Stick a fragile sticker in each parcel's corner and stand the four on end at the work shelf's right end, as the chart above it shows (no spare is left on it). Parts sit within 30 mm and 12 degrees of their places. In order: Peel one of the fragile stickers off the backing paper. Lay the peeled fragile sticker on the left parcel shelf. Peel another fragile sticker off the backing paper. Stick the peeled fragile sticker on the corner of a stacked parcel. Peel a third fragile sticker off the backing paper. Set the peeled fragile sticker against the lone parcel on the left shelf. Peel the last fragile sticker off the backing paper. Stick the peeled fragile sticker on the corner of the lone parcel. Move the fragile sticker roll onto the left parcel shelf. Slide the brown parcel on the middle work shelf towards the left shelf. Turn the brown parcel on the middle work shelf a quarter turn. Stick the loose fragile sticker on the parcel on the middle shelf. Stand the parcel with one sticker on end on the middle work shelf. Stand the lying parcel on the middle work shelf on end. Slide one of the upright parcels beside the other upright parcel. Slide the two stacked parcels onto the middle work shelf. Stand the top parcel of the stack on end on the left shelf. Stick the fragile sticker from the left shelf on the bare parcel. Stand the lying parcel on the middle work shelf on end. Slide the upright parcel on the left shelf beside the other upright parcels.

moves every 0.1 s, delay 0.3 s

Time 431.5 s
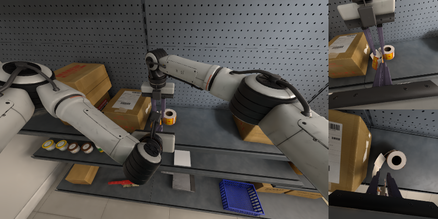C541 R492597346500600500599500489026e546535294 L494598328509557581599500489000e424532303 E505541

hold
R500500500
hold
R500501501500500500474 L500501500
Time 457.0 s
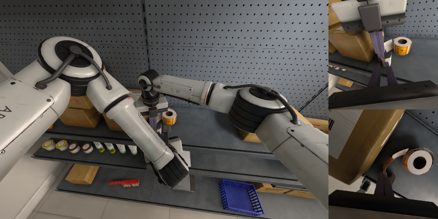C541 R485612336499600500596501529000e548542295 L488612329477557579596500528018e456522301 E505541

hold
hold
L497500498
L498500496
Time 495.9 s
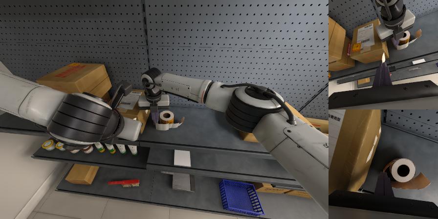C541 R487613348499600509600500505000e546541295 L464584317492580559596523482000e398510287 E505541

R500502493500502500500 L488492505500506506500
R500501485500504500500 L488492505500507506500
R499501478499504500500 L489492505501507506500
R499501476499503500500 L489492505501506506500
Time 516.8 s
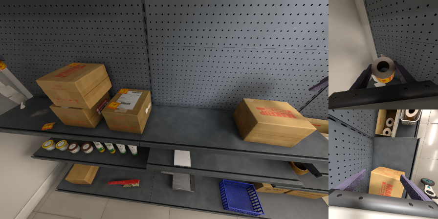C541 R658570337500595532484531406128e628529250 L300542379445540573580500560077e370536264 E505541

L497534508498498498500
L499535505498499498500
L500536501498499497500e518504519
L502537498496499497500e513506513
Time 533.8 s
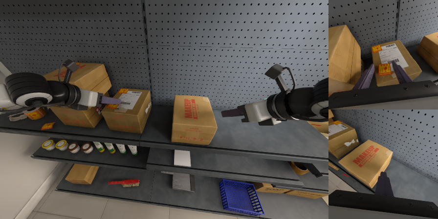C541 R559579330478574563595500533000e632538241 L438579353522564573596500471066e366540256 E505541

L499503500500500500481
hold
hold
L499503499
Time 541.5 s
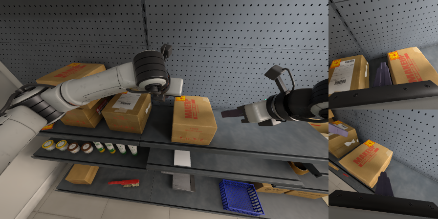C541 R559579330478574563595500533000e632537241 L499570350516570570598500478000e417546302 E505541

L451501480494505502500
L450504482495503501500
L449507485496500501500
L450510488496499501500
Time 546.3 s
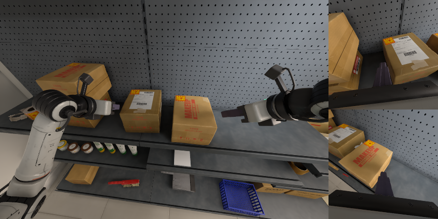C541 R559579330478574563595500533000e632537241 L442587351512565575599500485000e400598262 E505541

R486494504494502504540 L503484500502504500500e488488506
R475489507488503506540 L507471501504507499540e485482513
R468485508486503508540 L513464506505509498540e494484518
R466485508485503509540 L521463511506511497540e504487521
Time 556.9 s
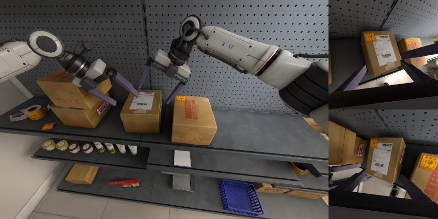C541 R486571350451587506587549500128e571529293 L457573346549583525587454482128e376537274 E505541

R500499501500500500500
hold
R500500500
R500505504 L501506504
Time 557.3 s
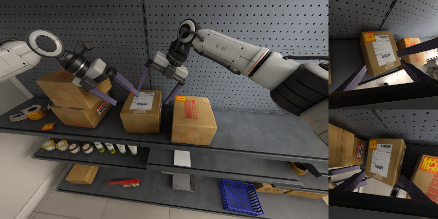C541 R485572352451587505587549499128e568530294 L457573346550583525587454482128e376537274 E505541

R498517513 L503517513e505502506
R496528521 L505528521
R495532526 L506531525
R495531523 L506531522
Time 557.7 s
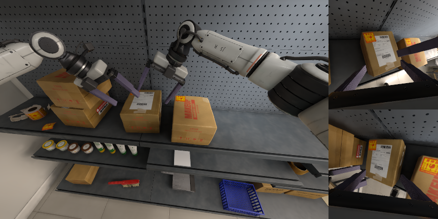C541 R485575354451587505587549499128e565531295 L457576349550583525587454482128e377537276 E505541

R496529516 L506529516
R495522510 L506522509
R492512505 L508511504
R490504502 L510503500
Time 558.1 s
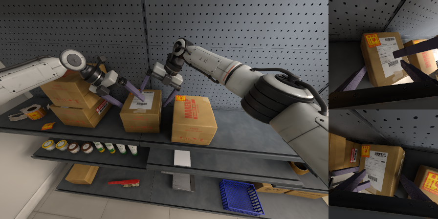C541 R483587363451587504587549498128e555535295 L460588357550583525587454482128e381541280 E505541

R490500501 L511501499
R490494500 L510496499
R490483499 L509486499e503491504
R491469496 L510472497
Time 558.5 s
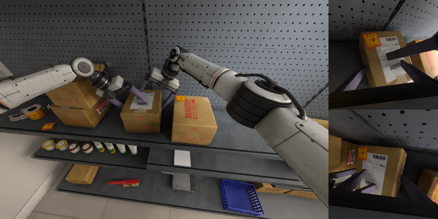C541 R480592365452588505588548498128e546538295 L463592359550583525587454482128e383543283 E505541

R493459491500500503500 L511462493501502499500
R494453489500501503500 L511456490501503499500
R495451488500501504500 L512454490
R497450487500501504500 L514453489501504498500
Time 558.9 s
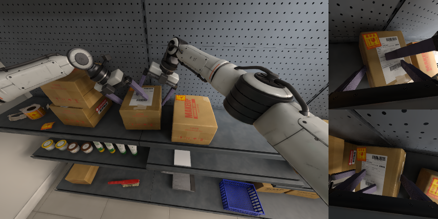C541 R480584364454589505589546498128e543534294 L464584358548584525588455483128e384539283 E505541

R502450487500502504500 L519453488e509480506
R511457488 L528459489500504498500e514479509
R524470489500501504500 L541472490
R534481492 L551483492500504497500
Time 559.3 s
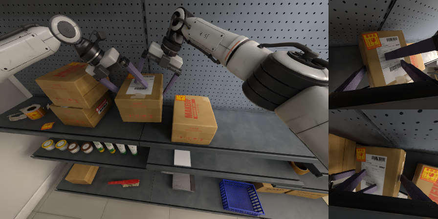C541 R483565360455589507589546496128e549525293 L466565354548584525588456481128e386533284 E505541

R539487493499501504500 L555489494
R539491493 L556492494501503497500
R539492493500501504500 L555494493501503497500e531491516
R539492494 L556494493501504497500
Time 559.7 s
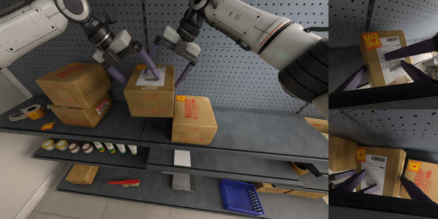C541 R497555357455589507589546494128e564520292 L481555352548585523587456480128e393526289 E505541

R539492494 L556494493
R536492494 L552494493
R529492495500501503500 L546494494500503497500
R518493496 L535495495
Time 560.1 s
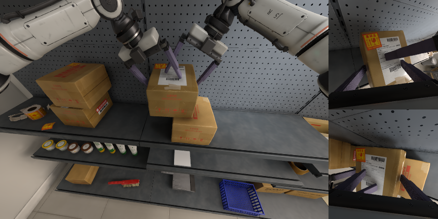C541 R518554355455589508589546493128e581521289 L501554350548585523587456478128e407522296 E505541

R504494497501500504500 L520496496e510497502
L510497496
hold
hold
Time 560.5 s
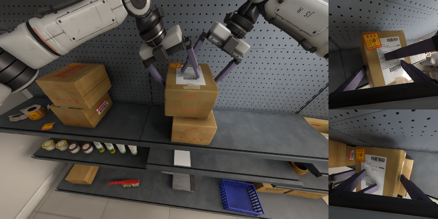C541 R532553354455589508589546491128e591522286 L515553349548585522587456477128e420520300 E505541

hold
L508497497
B499500498
B499500495
B499500492
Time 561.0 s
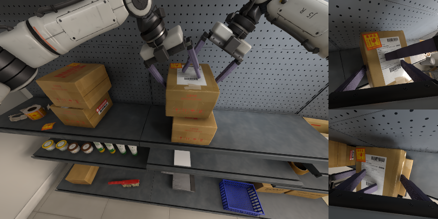C541 R532553354454589508588546492128e592522285 L516553349549585522587456477128e420519300 E505541

B498500490
B497500488
B497500486
B497500485
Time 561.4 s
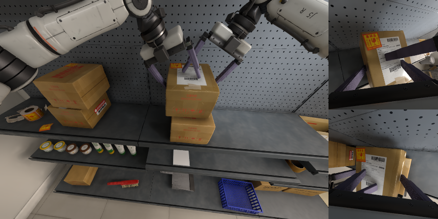C541 R533553354455589508588546492128e592522286 L516553349549585522587456477128e420520300 E505541

B497500484
B496500483
B496500483
B497500484
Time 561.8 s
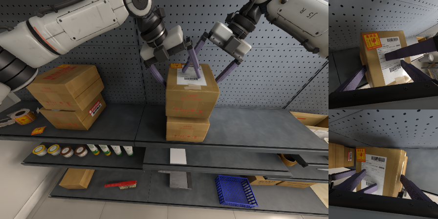C541 R533553354455589508588546492128e592522286 L516553349549585522587456477128e420520300 E505541

B497500485
B497500487
B498500489
B498500490
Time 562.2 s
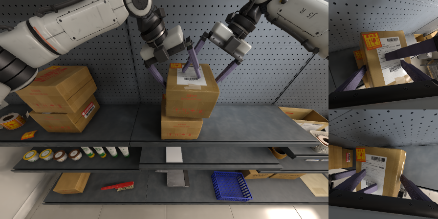C541 R533553354455589508588546492128e592522286 L516553349549585522587456477128e420520300 E505541

B498500492
B499500495
hold
B500500499
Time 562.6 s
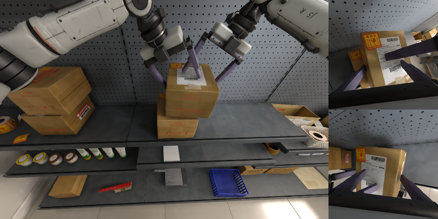C541 R533553354455589508588546492128e592522285 L516553349549585522587456477128e420519300 E505541

B499500497
B499500494
B498500491
B498500489
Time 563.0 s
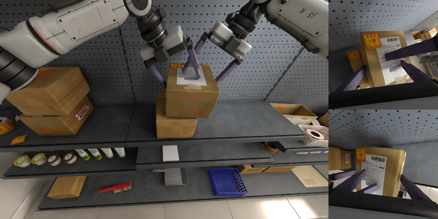C541 R533553354455589508588546492128e592522285 L516553349549585522587456477128e420519300 E505541

B497500487
B497500486
B497500485
B497500484
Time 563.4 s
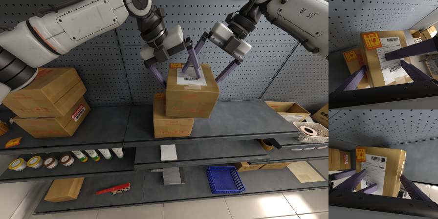C541 R533553354455589508588546492128e592522286 L516553349549585522587456477128e420520300 E505541

B496500483
B496500484
B497500485
B497500486
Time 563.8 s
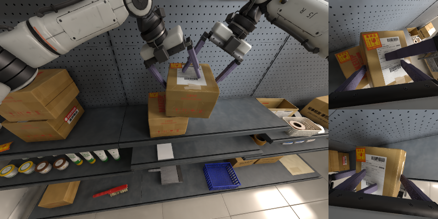C541 R533553354455589508588546492128e592522286 L516553349549585522587456477128e420520300 E505541

B497500487
B498500489
B499500492
B499500495
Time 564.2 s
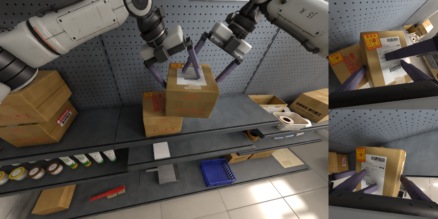C541 R533553354455589508588546492128e592522286 L516553349549585522587456477128e420519300 E505541

B499500497
B499500498
B499500496
B499500491
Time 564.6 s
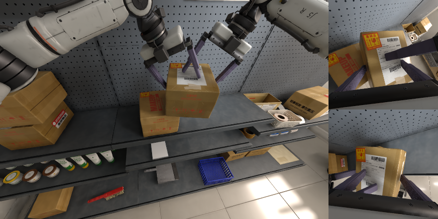C541 R533553354455589508588546492128e592522285 L516553349549585522587456477128e420519300 E505541

B498500488
B497500486
B497500486
B497501488
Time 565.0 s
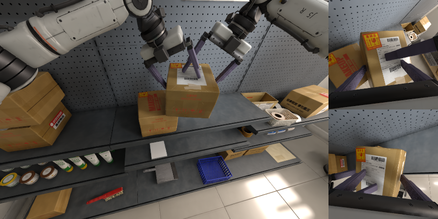C541 R533553354455589508588546492128e592522286 L516553349549585522587456477128e420520300 E505541

B498501491
hold
hold
hold
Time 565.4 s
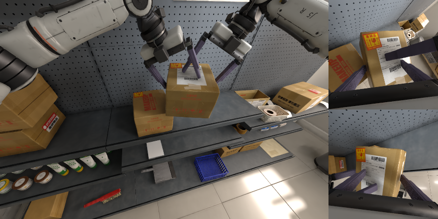C541 R533553354455589508588546492128e592522286 L516553349549585522587456477128e420520300 E505541

hold
hold
hold
Le504516505
Le508526508
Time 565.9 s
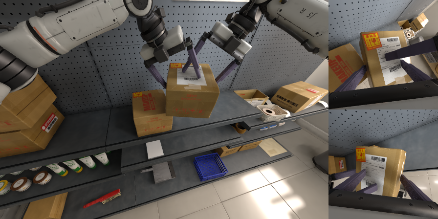C541 R533553354455589508588546492128e592522285 L516553349549585522587456477128e420520300 E505541

Le510529508
Le512529507
Le514529506
Le516529505
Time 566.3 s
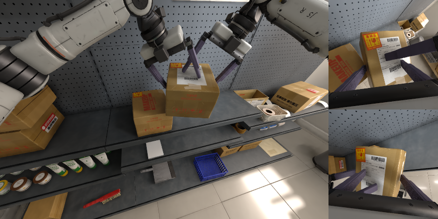C541 R533553354455589508588546492128e592522285 L516553349548585522587456477128e422525302 E505541

L508497497e517528504
Le520527502
Le521526501
R499491499503499503500 L515493496503502496500
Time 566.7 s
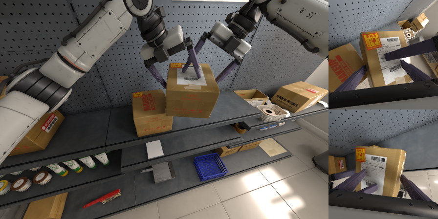C541 R533553354455589508588546492128e592522285 L516553349548585522587456478128e427536304 E505541

R513482498508498503500 L530486495509501496500
R525476496514498503500 L542480494514501496500
R530475495517498503500 L547480493517501496500
R526481495519497502500 L543486494518501495500
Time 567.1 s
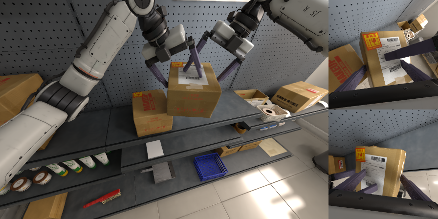C541 R535551354456589510589545494128e593521284 L518552349549584525587456477128e435544305 E505541

R517490496520498502500 L533496495519502495500
R509498495519498502500 L526503496519503496500e502518499
R505502494519498502500 L521507496519503496500e499523498
R504504494519498502500 L520509495519503496500e496521498
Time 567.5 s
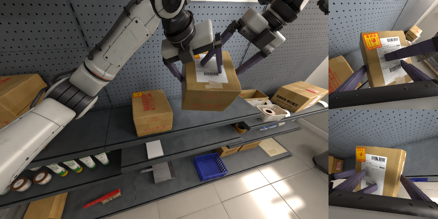C541 R550544353457584532590543507128e608522275 L533546348549574546587462468128e441542305 E505541

R503505493519498501500 L519509495519503496500e497522497
R503505493519498501500 L519509495519503497500e500526496
R503504493519498502500 L519508495520503497500e501525495
R502505492519497501500 L518509494520503497500e499523495
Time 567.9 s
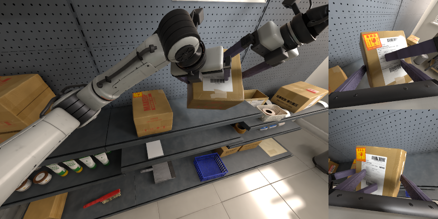C541 R556547351458573554591538519128e622529261 L540551348551557565586470459128e441549304 E505541

R500506492519497501500 L517510494519504498500e499522494
R498509493520497501500 L515512495519504498500e497522493
R496512493520497500500 L512515495519504498500
R494515493518497500500 L510517495519504498500
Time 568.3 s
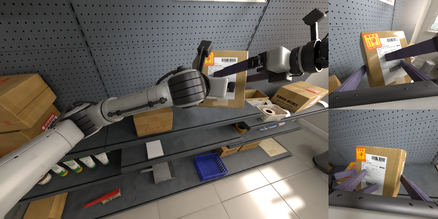C541 R561550349460556572591528529128e630536246 L545555347552535578586481452128e441559302 E505541

R491515493517497501500 L508516496517503498500
R490514494515497501500 L506515496515503499500
R489510494511496501500 L506511496512503500500
R489505495508496501500 L506506497508503500500
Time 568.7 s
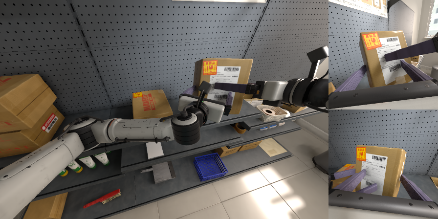C541 R563557348461535585592517535128e635541232 L547563347553511584585493448128e439570299 E505541

R489503495506496501500e500510496 L506503497505503500500
R488503495505495501500e500511497 L506503497505503500500
R488503495505495501500e499512498 L506503497505503500500
R488502495505495501500e498513499 L506503497505503500500
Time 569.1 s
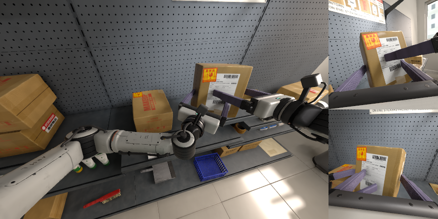C541 R563562347462522590592511537128e635544227 L547568346552499585585500448128e437577296 E505541

R484502495505494501500e497520500 L506503497506503500500
R484502496505494501500e496528498 L506502498506503501500
R490505497505494501500e494532494 L508506499506503501500
R494516502508490501500e492531495 L512517503509498501500
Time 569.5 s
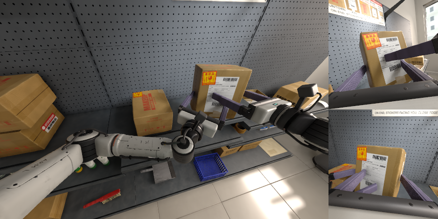C541 R563564347461517591592508538128e635549226 L547570346552493585585502448128e437579294 E505541

R495525509510485501500 L514527508511493501500
R495523512507484502500 L514524510508493501500
R494516511503486502500 L513517509503494502500
R494512509502487501500 L513513507501494502500
